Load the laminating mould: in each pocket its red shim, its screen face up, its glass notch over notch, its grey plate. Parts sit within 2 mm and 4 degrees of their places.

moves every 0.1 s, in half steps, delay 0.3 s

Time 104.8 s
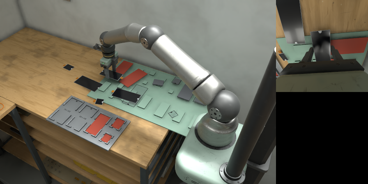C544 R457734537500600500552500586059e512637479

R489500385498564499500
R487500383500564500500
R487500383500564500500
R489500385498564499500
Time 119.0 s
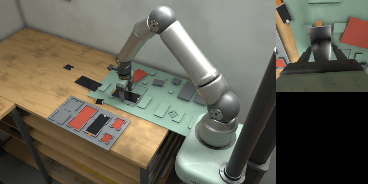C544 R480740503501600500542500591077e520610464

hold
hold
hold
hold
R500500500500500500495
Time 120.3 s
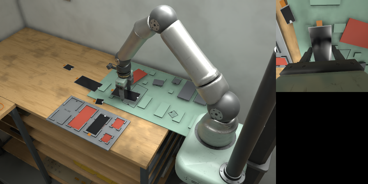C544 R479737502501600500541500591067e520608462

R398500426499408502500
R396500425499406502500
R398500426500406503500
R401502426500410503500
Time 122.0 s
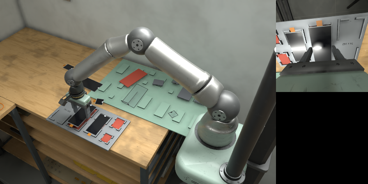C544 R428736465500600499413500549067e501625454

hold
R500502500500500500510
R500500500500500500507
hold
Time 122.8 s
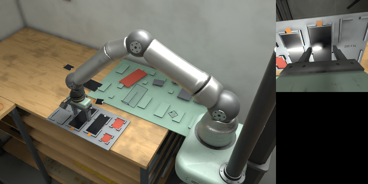C544 R428740465499600499413500549074e500628454

R501472511500502500500
R504468537500516500500
R505472566501534498504
R504484589501556498500
R504496599501576498503
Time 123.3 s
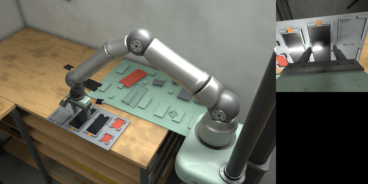C544 R428737466499600499413500550074e501626454

R506502603503584497500
R507502602503584497500
R505500600501584498500
R504500602501584498503
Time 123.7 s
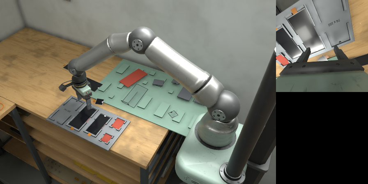C544 R429733484500600500441500581081e502628459

R505502600501582496500
R506502593500578497500
R506502575501564498500
R504500555501546498500
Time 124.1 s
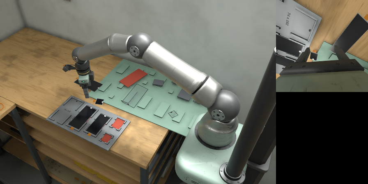C544 R430733507502600500503500600084e500638465

R500500531500526500500
R502500517500514500500
hold
R499502502
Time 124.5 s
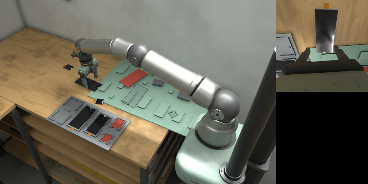C544 R431734524504600498550499587084e500655472

hold
hold
hold
R500518500
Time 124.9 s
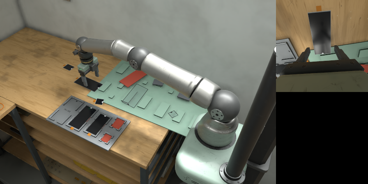C544 R432734526504600498556499583084e500659473

R502536501500502500500
R502538501
R500528500
R500520500
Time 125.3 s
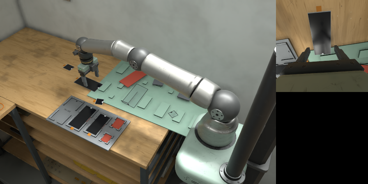C544 R432735526504600498555499583084e500660473

R500512500
R500506500
R500502500
hold
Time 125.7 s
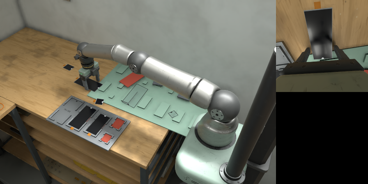C544 R432742526504600498556499583084e500664473

R500498500500500500486
hold
hold
hold
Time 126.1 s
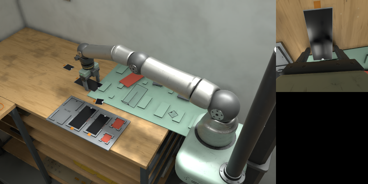C544 R432743526504600498556499583084e500664473

R500500500500500500496
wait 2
R502484501
R508466506500502500500
R525454520500516500500
R543454533502536501500
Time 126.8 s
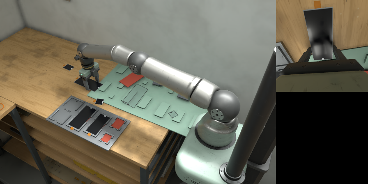C544 R432743526504600498556499583073e500665473

R552470540502562501500
R552490540502584501500
R552502543502592501500
R555500543502594501500
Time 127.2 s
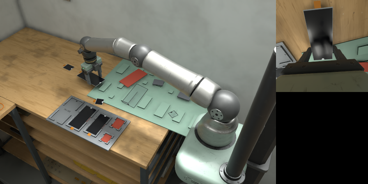C544 R439733531503600498572499570073e504651476

R555498543503594500500
R554500545503594500500
R552500543503592500500
R551500542503588500500
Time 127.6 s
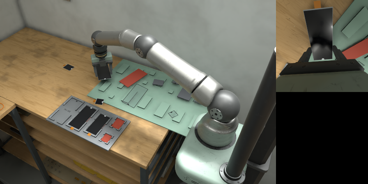C544 R449733540501600498599500515073e507646478

R544508534503568500500
R535516526501544498500
R523516516501522498500
R509512508500506500500
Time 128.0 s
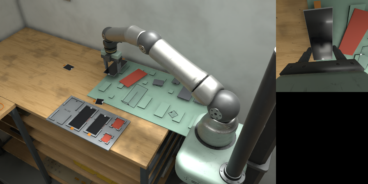C544 R461733549500600499585500447073e511643480

R503504503
R502502501
hold
hold
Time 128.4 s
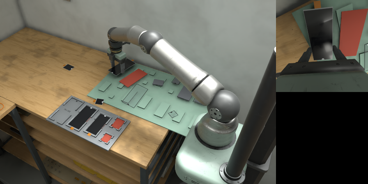C544 R467736553500600500572500430073e512645482

R502512501
R502524501
R500522500
R500514500
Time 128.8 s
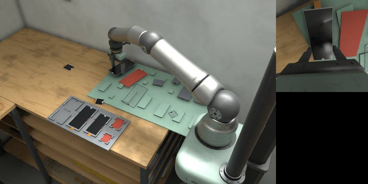C544 R467737553500600500572500430073e512645482

hold
R500502500500500500510
R500500500500500500507
hold
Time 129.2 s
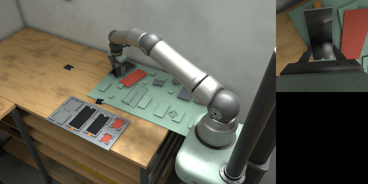C544 R467741554500600500572500430073e512647483

hold
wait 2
R500482497
R502464494501496498500
R506456484505478494500
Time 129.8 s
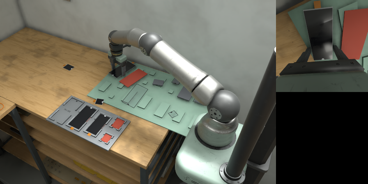C544 R467741554500600500572500430080e512648483

R508460475507458488500
R507470472511436480500
R510484475512418473500
R511490478510412469500
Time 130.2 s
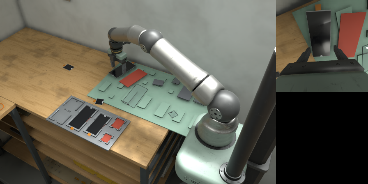C544 R468734552502600502577499436080e511641480

R511490478506414464500
R511490478502416460500
R509494476499416457500
R512494476496418455500
